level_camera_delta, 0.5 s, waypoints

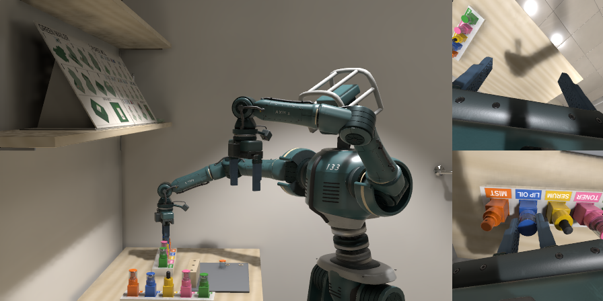R -252 531 2175, 0 100 1, 31 1 -95, 27. L 52 196 1434, 0 100 0, 48 0 -88, 110. Base. Camera 1485, 0 7 100, 100 0 0

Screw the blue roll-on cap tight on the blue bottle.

R501500500501477500515 L500500500 B500500500
